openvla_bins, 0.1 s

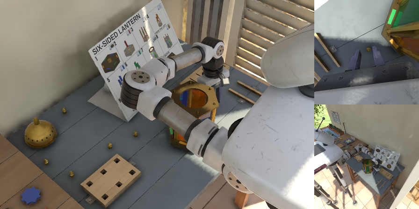R 209 -11 1495, 12 80 59, -82 42 -40, 33. Base. Camera 1123, 1 -69 -72

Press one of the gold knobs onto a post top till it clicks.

127 128 129 128 128 128 77 128 128 128
